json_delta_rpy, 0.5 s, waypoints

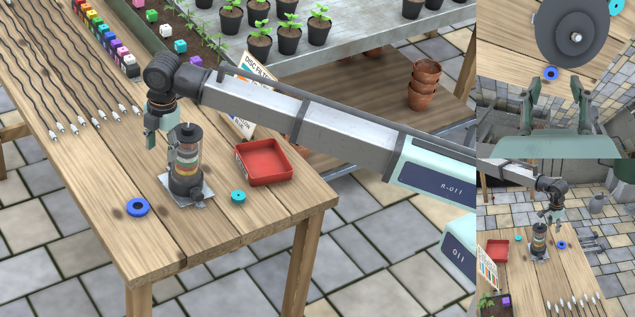R 595 -637 169, 0 0 -100, -39 92 0, 54. Base. Camera 1253 625 1421, -43 -61 -67, -85 52 7

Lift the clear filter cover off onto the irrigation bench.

{"arm": {"position": {"x": -75.8, "y": -11.1, "z": 51.7}, "rotation": {"roll": 0.3, "pitch": 0.1, "yaw": -23.6}}}
